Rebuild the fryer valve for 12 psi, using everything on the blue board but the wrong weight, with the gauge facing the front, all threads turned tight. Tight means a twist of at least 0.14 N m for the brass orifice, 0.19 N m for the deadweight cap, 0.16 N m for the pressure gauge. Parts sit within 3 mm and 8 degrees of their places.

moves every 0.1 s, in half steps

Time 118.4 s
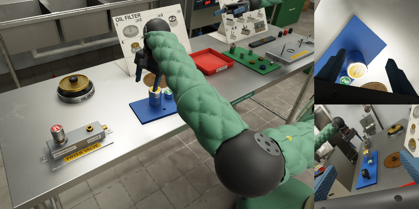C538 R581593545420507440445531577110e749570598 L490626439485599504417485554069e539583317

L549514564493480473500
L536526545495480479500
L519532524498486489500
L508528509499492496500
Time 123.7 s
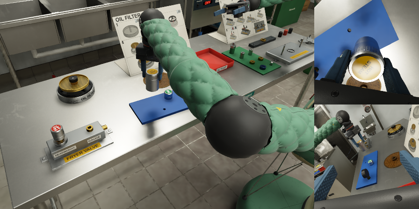C538 R582593545420507440445531577110e750571597 L493622446500600500403500526054e537575327

L425462440500466500500e502504492
L416476434500468500500e497512492
L411484430500468500500e497512495
L413484431499468503500e497508499
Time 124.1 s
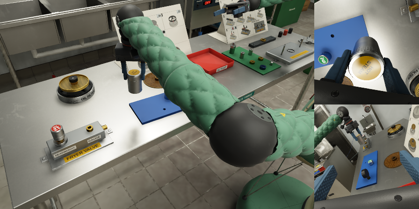C538 R581593545420507440445531577110e749570598 L475617433501600500400501502054e538576324

L415484430498468501500e495506503
L416482431498468501500e492504510
L415482433500468500500e490502514
L415484433499468503500e489500520
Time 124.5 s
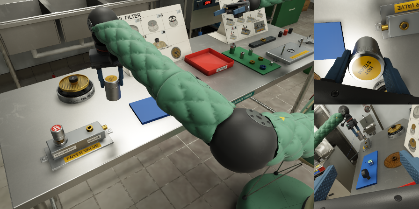C538 R581593545420507440445531577110e750571598 L457615419501600500402501479054e538578322

L412484432499468503500e487498524
L413484431498468501500e484496533
L415482433498468501500e481494540
L416484434499468503500e479496544
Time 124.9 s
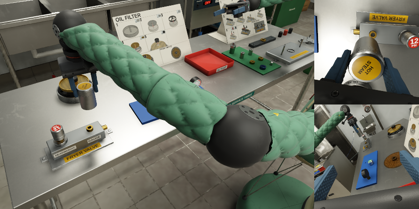C538 R581593545420507440445531577110e750571598 L438612404501600500410501457054e536578326

L416484434499468503500e475500549
L419486435498470501500e474498557
L430500444498470501500e473502555
L446514457499472503500
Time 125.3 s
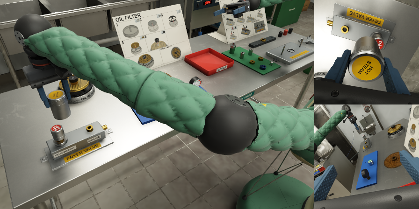C538 R581593545420507440445531577110e750570598 L421611391501600500422501438054e533577333

L470526474499480503500
L488526489
L501516497500498500500
hold
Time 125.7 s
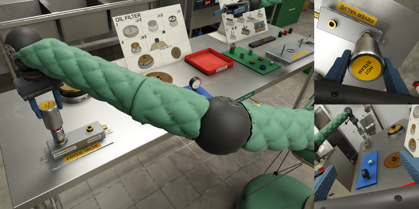C538 R581593545420507440445531577110e750571598 L416617387500600500428500431054e531580334

L504492502
L504492502
hold
hold
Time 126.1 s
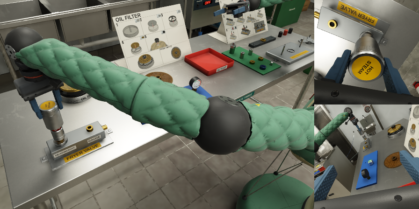C538 R581593545420507440445531577110e750571598 L417617387500600500428500431054e531580334

L504504499
L504518499
L504532499
L503542501
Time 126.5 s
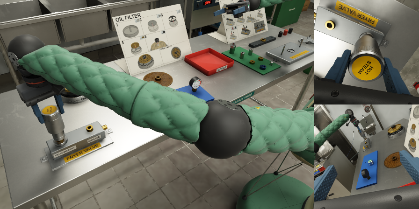C538 R581593545420507440445531577110e750570598 L417623387500600500428500431054e531581333

L504548502e488528504
L504546499
L504536499
L504522499500502500500
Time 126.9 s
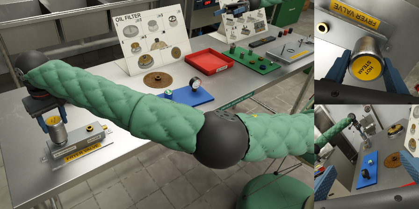C538 R581593545420507440445531577110e750571597 L417633387500600500428500431054e530585330

L504510499500514500500
L504506499500530500500
L503502501500538500500
L503502501500538500500
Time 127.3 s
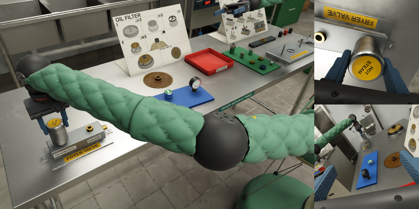C538 R581593545420507440445531577110e750571598 L417636387500600500415500448054e530587330

L503500501500538500500e489516512
L506498501498534501500
L506496501500522500500
hold
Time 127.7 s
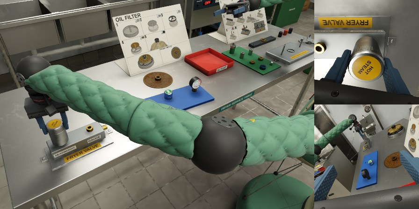C538 R581593545420507440445531577110e750571598 L416636387500600500406500466054e530588329

hold
hold
L506496501501546502500
L506496501501592502500
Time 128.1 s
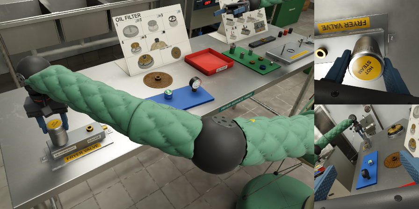C538 R581593545420507440445531577110e750571598 L416636387500600500401500488054e530588329

L506496501500612500500e491514511
L506496501500612500500
L507496503501614502500
L508496502501616502500e490514510
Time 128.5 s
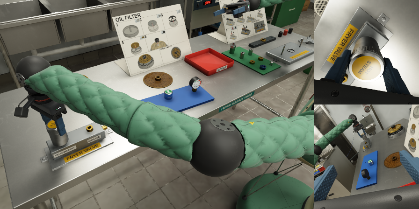C538 R581593545420507440445531577110e750571598 L416637387500600500423500563054e529590329

L508496502500614500500
L508496502500614500500e491516511
L508496502500614500500
L510496500500614500500
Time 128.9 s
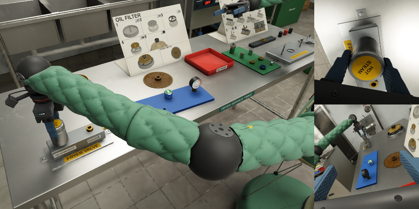C538 R581593545420507440445531577110e750571597 L416637387500600500494500600054e529592328

L509494499502616499500e491514511
L509494499502614499500e488520511
L509494499502616499500
L509494499502612499500
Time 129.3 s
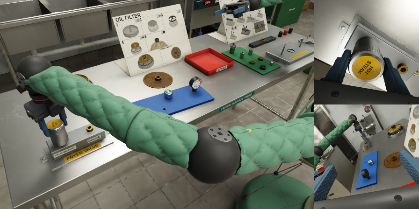C538 R581593545420507440445531577110e750571597 L416637388500600500570500572054e528594328

L509494499500614500500
L509494499500612500500e489510515
L509494499500614500500e487516514
L508494497500614500500e487516514
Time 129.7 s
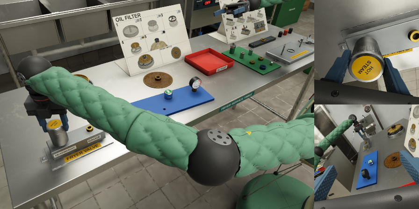C538 R581593545420507440445531577110e750571597 L416637388500600500600500498054e528596327

L508494497499612498500
L508494497499612498500
L506494498499614498500
L506494498499614498500e491508518
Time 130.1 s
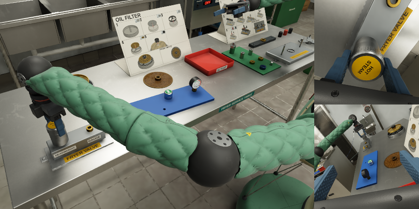C538 R581593545420507440445531577110e750571597 L416637388500600500567500426054e528597327

L505494497500614500500
L505494497500616500500e489512515
L505494497500614500500
L506496498500604500511
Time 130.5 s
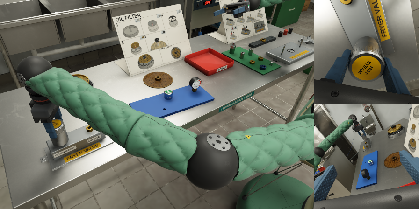C538 R581593545420507440445531577110e750571597 L416637387500600500500500400054e527599327

L504496499498566501500
hold
L504496499500504500500
L503498501500492500500
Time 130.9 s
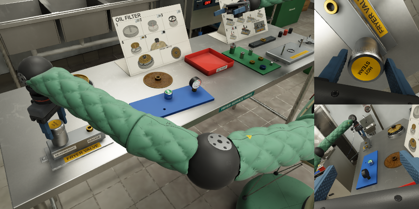C538 R582593545420507440445531577110e750571598 L417637387500600500471500404065e528598327

L501498502500454500500e497474524
L503496501500412500500e503444529
L504490499500392500500
L504490499500386500500
